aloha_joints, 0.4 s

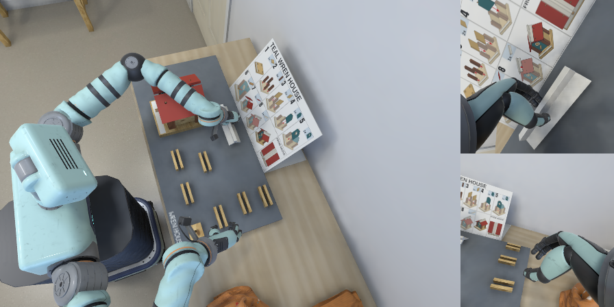R joints 138 98 -91 124 -109 78 -116, 498 -218 264, 13 43 -89, 96 -29 0, 28, tips 13 19 105, 20 60 106, 5 60 105. L joints 109 54 -94 86 -139 79 -142, 676 192 44, 0 26 -97, -100 0 0, 23, tips 13 -22 105, 18 -57 105, 4 -58 105. Torso joints 144. Base. Camera 419 -295 1044, 20 33 -92, 94 -33 9
[1.903, 0.950, -1.642, 1.500, -2.428, 1.374, -2.476, 0.29, 0.013, -0.022, 0.105, 0.018, -0.057, 0.105, 0.004, -0.058, 0.105, 2.400, 1.709, -1.587, 2.167, -1.902, 1.357, -2.032, 0.35, 0.013, 0.019, 0.105, 0.020, 0.060, 0.106, 0.005, 0.060, 0.105, 0.144, 0.000, 0.000, 0.000]

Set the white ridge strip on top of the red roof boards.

[1.903, 0.953, -1.642, 1.502, -2.428, 1.373, -2.477, 0.18, 0.013, -0.026, 0.104, 0.018, -0.053, 0.105, 0.004, -0.054, 0.105, 2.400, 1.709, -1.587, 2.167, -1.902, 1.357, -2.032, 0.36, 0.013, 0.019, 0.105, 0.020, 0.060, 0.106, 0.005, 0.060, 0.105, 0.144, 0.000, 0.000, 0.000]
